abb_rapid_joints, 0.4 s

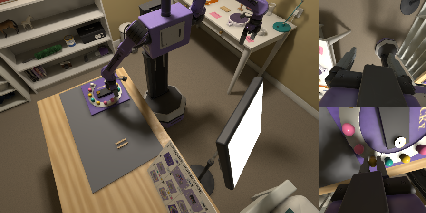R joints 134 9 -64 138 87 -44 -15, 169 -500 69, 0 0 -100, -97 22 0, 24. L joints 160 -16 -37 105 49 -82 -18, 438 391 306, 0 0 -100, 0 -100 0, 94. Torso joints 734. Base. Camera 1023 -631 1060, -49 28 -83, 53 85 -3
T_ROB_R: MoveAbsJ [134.5,9.3,-64.0,138.2,87.1,-43.9,-15.3], vmax, fine, tool0;
T_ROB_R: g_MoveTo 24.3;
T_ROB_L: MoveAbsJ [159.9,-15.7,-36.6,104.9,49.5,-82.1,-18.4], vmax, fine, tool0;
T_ROB_L: g_MoveTo 94.0;
Set_torso [734.3];
Set_base [0.0,0.0,0.0];

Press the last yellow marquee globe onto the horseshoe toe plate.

T_ROB_R: MoveAbsJ [133.7,11.9,-62.0,137.2,89.2,-41.5,-18.1], vmax, fine, tool0;
T_ROB_R: g_MoveTo 1.2;
Set_base [-0.1,0.0,0.0];
